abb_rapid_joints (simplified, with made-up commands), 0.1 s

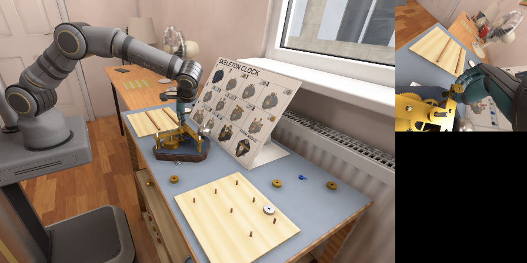R joints 34 43 0 69 35 82 -116, 496 -176 90, -1 0 -100, 30 95 -1, 19, tips 12 22 105, 20 54 105, 6 54 105. Torso joints 450. Base. Camera 222 -797 428, 42 76 -50, 88 -48 1
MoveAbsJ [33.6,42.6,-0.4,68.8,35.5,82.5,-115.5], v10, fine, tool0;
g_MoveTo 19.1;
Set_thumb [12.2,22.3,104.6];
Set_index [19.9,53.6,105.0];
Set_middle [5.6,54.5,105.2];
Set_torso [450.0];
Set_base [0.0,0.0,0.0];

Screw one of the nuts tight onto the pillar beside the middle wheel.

MoveAbsJ [31.8,28.3,-4.1,91.9,46.0,57.5,-98.1], v1000, fine, tool0;
g_MoveTo 4.3;
Set_thumb [13.2,32.3,101.6];
Set_index [19.2,50.3,103.8];
Set_middle [5.3,50.3,103.8];
Set_base [0.0,0.1,0.0];
